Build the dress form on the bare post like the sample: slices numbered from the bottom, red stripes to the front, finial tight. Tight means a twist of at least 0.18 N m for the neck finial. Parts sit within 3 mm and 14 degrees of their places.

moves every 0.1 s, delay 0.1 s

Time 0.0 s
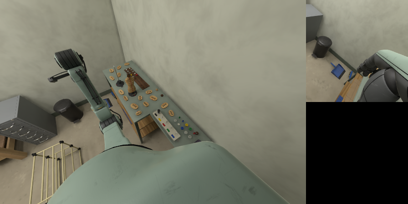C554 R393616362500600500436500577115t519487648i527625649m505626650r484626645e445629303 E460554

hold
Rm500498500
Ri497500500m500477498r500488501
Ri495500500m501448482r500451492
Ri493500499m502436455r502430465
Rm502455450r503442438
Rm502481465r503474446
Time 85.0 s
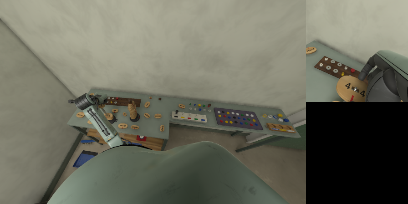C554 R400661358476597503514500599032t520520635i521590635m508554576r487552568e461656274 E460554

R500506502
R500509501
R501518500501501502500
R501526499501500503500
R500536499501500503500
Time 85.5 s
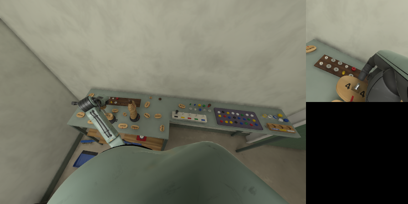C554 R400669359474596504514500599032t520520635i522589635m508554576r487552568e465658271 E460554

R500544500
R500550500500500501500
R500551500500500501500
R501543499
R501533499
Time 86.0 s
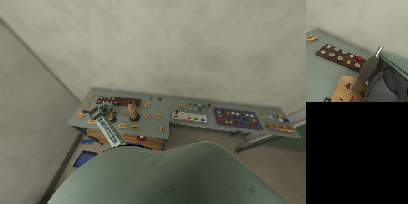C554 R400694358472596503514500599032t520520635i522589635m508554576r487552568e472662264 E460554

R500522500
R500515500
R500510500
R500506500
R500502500
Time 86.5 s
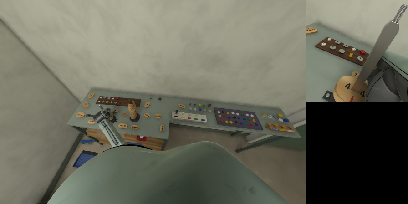C554 R400702359472596504514500599032t520520635i522589635m508554576r487552568e473662262 E460554

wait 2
Rt500503499i500498499
Rt499500500i500499500
R500499500t500499501i500500501
R501497500t500499502i500501502
R503491499t499500502i499501503
R507484500t499500503i499501504
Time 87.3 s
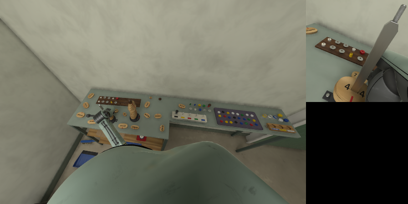C554 R401701358472596504514500599035t520518637i521591637m508554576r487552568e473662262 E460554

R514475505500498499500t499495508i499505509m500499503r500499502
R520469513500495498500i500505508m500499507r500497507
R527467526500490497500i499505505m500500507r500497508
R532470537499485495500t500498501m500500507r500498508
R535475544499483495500m500500507
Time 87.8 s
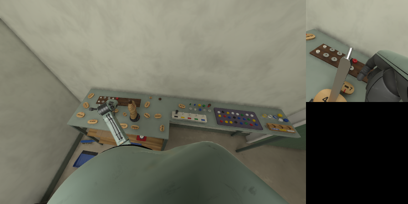C554 R413685369476597500499500600043t519513645i519598646m508553584r487549576e474660270 E460554

R538480546500482495500t501500500i500501500r500500503
R541485545501480495500t500501500m500500503
R543490542502480495500t499500500r500500501
R548496537502480495500t498500500m500500501
R551503532502479496500
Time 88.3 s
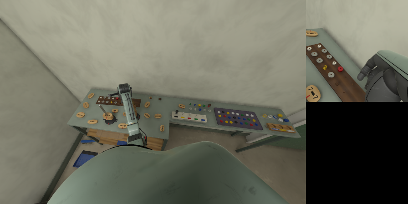C554 R436678392487599494463501593043t519513645i519599646m508553589r487548579e480652291 E460554

R554510525502479496500
R555516519503480496500
R554524512503482497500
R552531507503484497500
R548538504503486497500
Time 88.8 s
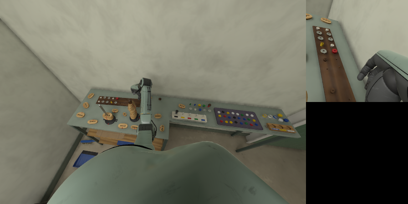C554 R466689402495600495432500574043t518513645i519599646m508553590r487548579e493646301 E460554

R544541503503488497500
R539543502503490497500
R534541502503491497500
R525530501503494498500
R516520501502497499500
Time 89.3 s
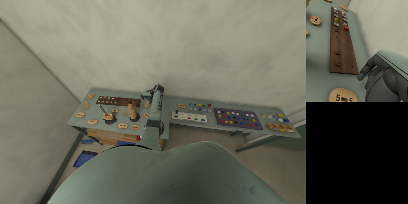C554 R486711403499600499420500560043t518513645i519599646m508553590r487548579e502642305 E460554

R507509500
R502502500
R500500499500500499500
R499500500
R498501500t502501498i500499497
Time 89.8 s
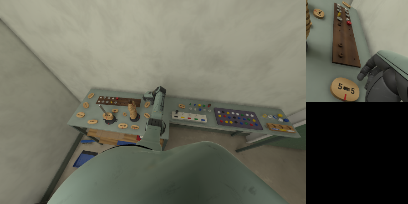C554 R488713404500600500419500559043t518513645i519599646m508553590r487548579e503642306 E460554

R495507498t502503497i500499500
R491513495t501505498i500496500m500500498r500500499
R492516496t500501497i500498498m499500500r500500501
R496515498t500502500i500497499m500500499r500500499
R499509500t501504500i501496499m500500497r500500497
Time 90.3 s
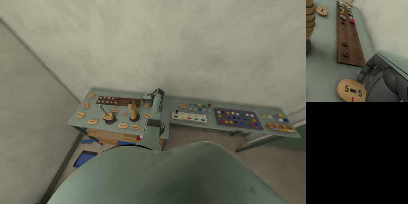C554 R485719402500600500419500559037t519517641i520595643m508553589r487548579e502642306 E460554

Rt500499499i500502500m500500501r500500501
Rt500501499i500500499m500500501r500500501
Rt500504499i500496500m500500498r500501498
R500503499t500503499i500497500r500500496
R501505499t501505499i501495499m500500496
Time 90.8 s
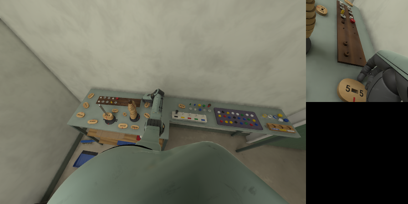C554 R485720403500600500419499559033t520521641i520593643m508553586r487549576e502642306 E460554

R501508499i501496499m500500496r500500497
R501510498m500500496r500500497
R501512498t500502499m500500496r500500497
R501513498i500497499m500500496r500501497
Rr500501497
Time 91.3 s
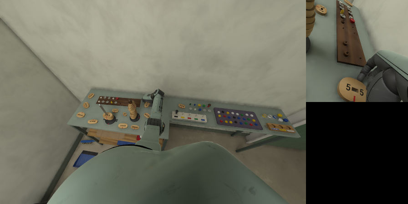C554 R485720404499600501419499559031t520522639i520592641m508553580r487549572e502641308 E460554

Rt500502499i500496499m500500497r500501497
hold
R501510497t500503499i500496499m500501498r500501498
R501509497
R501507497
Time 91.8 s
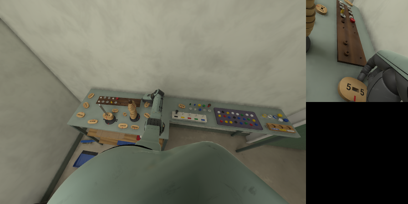C554 R485721403499600501419499559031t520522637i520592639m508554576r487551568e502641307 E460554

R501504497
R501502497t500502499i500496499r500501499
R501500498
R501497498
R500495499t501502499
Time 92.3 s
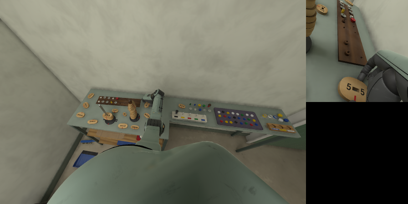C554 R485720402500600500419500559030t520523637i520591639m508554576r487552567e502642305 E460554

R500496500t501503499
Ri500497499
hold
hold
R501494495500503500500t500503499
R501490490500507500500
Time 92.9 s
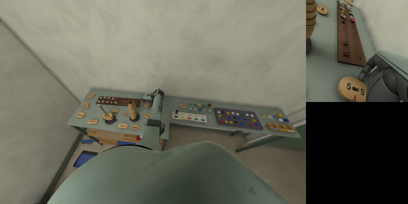C554 R485719402500600500420500560030t521523636i521590638m508554576r487552567e502644303 E460554

R502493482500512500500
R503497477500517500500i501497499
R504501474500519500500
R504503476500518500500t500502499
R503507482500513500500i500497499
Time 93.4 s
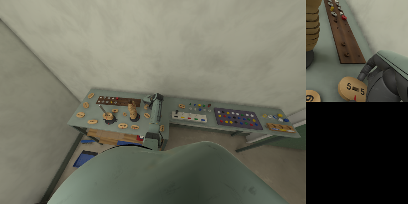C554 R487716391500600500439500579030t521523636i521591638m508554576r487552567e499657283 E460554

R502511490500508500500
R501514496t500503499
R500514499i500497499
R500509500
Ri500498499
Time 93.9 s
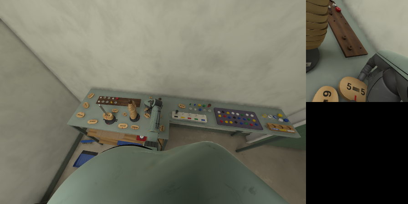C554 R488721388500600501448499585030t521522635i521589637m508554576r487552567e498659279 E460554

Rt500504498
hold
Rt500503499i500498500
Rt500501500i500499500
R500504499t500500501i500500501
R500503499t499500502i499501503
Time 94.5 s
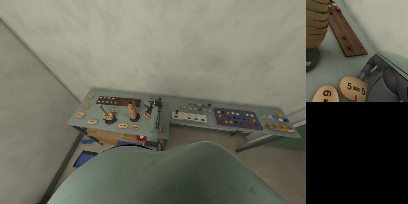C554 R488722388500600501448499585030t520522633i521590635m508554576r487552567e498659279 E460554

R500501499t498499503
R500496499t498499504i499502504
R500490500t499497506i499504507
R502486502497498503500t500494509i499506509m500499503r500499503
R505486502495494507500t501495506i500505505m500500507r500498506
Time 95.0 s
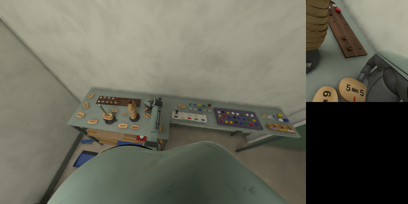C554 R488719387499600500447500585036t519519640i520594643m508554576r487552567e498659280 E460554

R508489503493491510500t500496503m500500507r500499507
R509493505492489511500t500497500i500502499m500500507r500499507
R508494505493490509500t500499500m500499506r500499506
R505495503494492506500m500499505r500499505
R502497500497496504500t499500500r500499503
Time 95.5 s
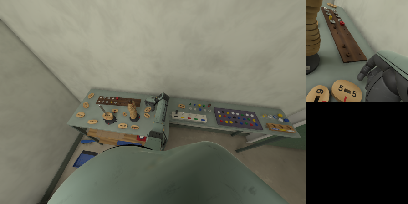C554 R491714388484598486434500575043t519514645i520599645m508552587r487549578e506650294 E460554

Rt500499500
R500500499500500500500t499500500m500500501
hold
hold
hold
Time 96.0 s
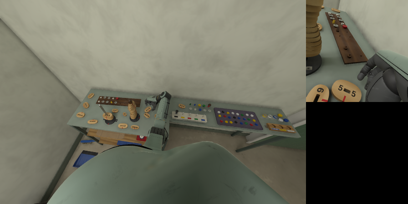C554 R491713388482597484432500573042t518514645i520599645m508552590r487548580e506649296 E460554

R496504499500499500500t501502495i500497495
R493509497500497500500t502504497i500498500
R492513497500496500500t501505499i500495500m500500498r500500498
R494514498500497500500t500501496i500499496m500501500r500500501
R497512499t500501499i500498498r500500499
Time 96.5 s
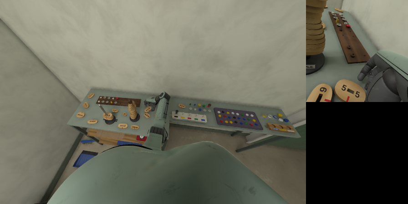C554 R489718387483597483429500570036t520518642i520595644m508552589r487548579e506649297 E460554

R500509501t500503499i500497499m500500497r500501497
R501505501t500499500i500501500m500500501r500500501
Rt499503499i501498498m500499500r500500501
Rt499505499i501496498m500500497r500500497
Rm500500496r500500496
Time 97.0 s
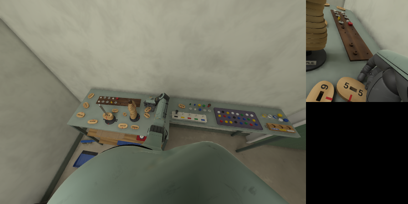C554 R489720388483597483429500570035t522518639i520593640m508552589r487549579e506648298 E460554

Rt499499497i500503497m500500502r500500502
R499506499t500502492i501501492
R498507499500499500500t500505491i501497492
R498507499t501509493i502492494
R499505500t500504499i500501500
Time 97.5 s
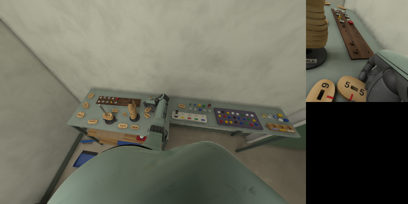C554 R488722387484597482428501569028t522523631i522589632m508552589r487549580e506647298 E460554

R500503499t499499503i500500501m500500499r500500499
R500503499500501500500t498501503i500496500m500500496r500500496
Ri500494499
R500504499t499503500i501494498m500500496r500500496
R500503499t499503499m500500496r500500497
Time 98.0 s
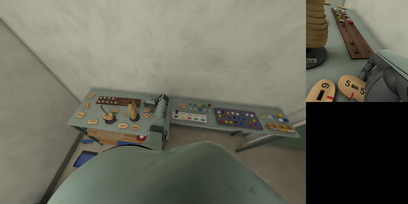C554 R488722388484597483429500570028t522523632i522589632m508552586r487549576e506648299 E460554

Rm500500496r500500497
R500500499m500500496r500500497
R500497499m500500496r500501497
R500495499
R500494499t500504499i500496498m500500497r500501497
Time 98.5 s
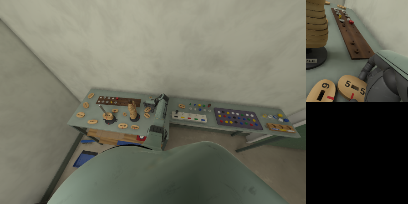C554 R488722387484597483428501570028t521523631i522588631m508553579r487549571e505648297 E460554

R501494500
R501494501t501506497i501495498m500501498r500501497
R500497500
hold
hold
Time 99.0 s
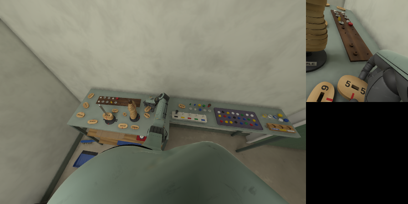C554 R488720387484597483429500570028t522523630i522588631m508553576r487551568e505649297 E460554

hold
R497490501
R493480503500501500500
R484470507500503500500
R474464510500505501500
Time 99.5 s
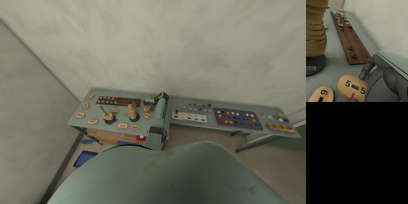C554 R486714388483597483429500571028t522524629i522588631m508553576r487551567e503649296 E460554

R464460513500506500500
R458459514499507500500
R455459513500508500500
R453460511500509500500
R452462507500510501500
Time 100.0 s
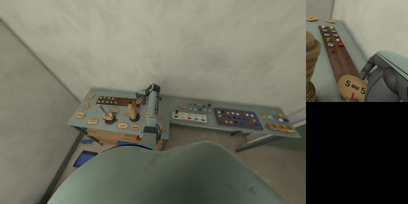C554 R464692395482597485440501580028t522524629i522588631m508553576r487551567e494649297 E460554

R451462503500511501500
R451463496500511500500
R451463490500512500500
R452464483500513501500
R453466477500513501500
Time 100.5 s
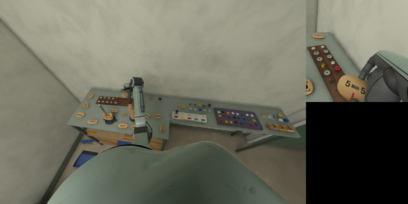C554 R437671393479597490459500591028t522524629i522588631m508553576r487551567e481650295 E460554

R456468471500514500500
R457470466500515500500
R459474461500516500500
R460481457499517500500
R462490456499518500500
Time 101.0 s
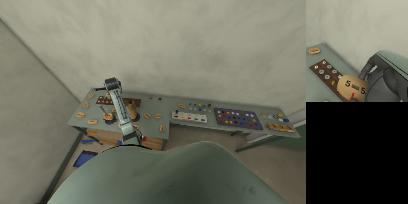C554 R414655375476597497487499599028t522524629i522588631m508553576r487551567e467652285 E460554

R466499458499518500500
R475505467499515500500
R484507479499510499500
R493504491500505499500
R498502498
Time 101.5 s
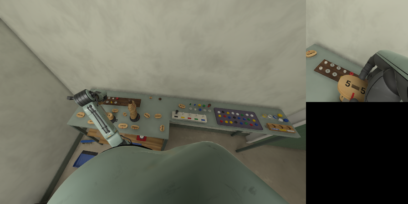C554 R400655358476597504514500599028t522524629i522588631m508553576r487551567e459654276 E460554

R500501500499499500500
R500500500
hold
hold
R500504501500502500500
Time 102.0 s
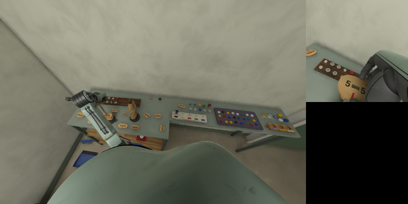C554 R400655358476597503514500599028t522524629i522588631m508553576r487551567e459654276 E460554

R500508501500503500500
R499509500
R499507500
R500504499
R500503497
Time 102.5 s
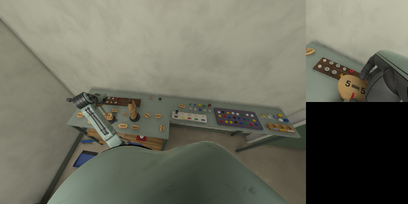C554 R400658358476597504516500599028t522524629i522588630m508553576r487551567e460655275 E460554

R500505498
R501506499
R502508499
R502508500
R501506502
